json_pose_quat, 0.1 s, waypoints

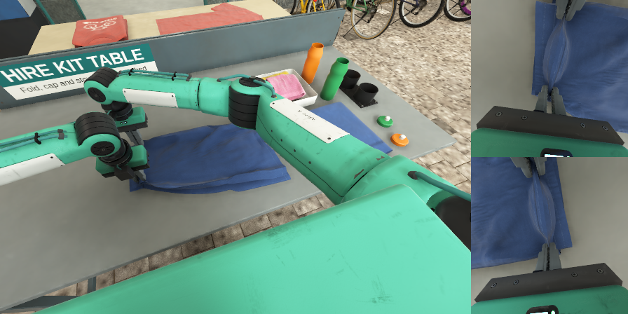R 625 153 30, -8 0 -100, 3 100 0, 3. L 487 158 31, 8 0 -100, -4 -100 0, 9. Base. Camera 125 -21 542, 55 -18 -82, -32 -95 0
{"right": {"position": [0.625, 0.153, 0.030], "rotation": [0.039, -0.015, -0.999, 0.000], "gripper": 0.003}, "left": {"position": [0.487, 0.158, 0.031], "rotation": [0.001, 0.999, -0.019, 0.041], "gripper": 0.009}, "base": [0.000, 0.000, 0.000]}

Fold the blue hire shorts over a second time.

{"right": {"position": [0.625, 0.154, 0.031], "rotation": [0.039, -0.015, -0.999, 0.001], "gripper": 0.000}, "left": {"position": [0.485, 0.159, 0.031], "gripper": 0.005}}
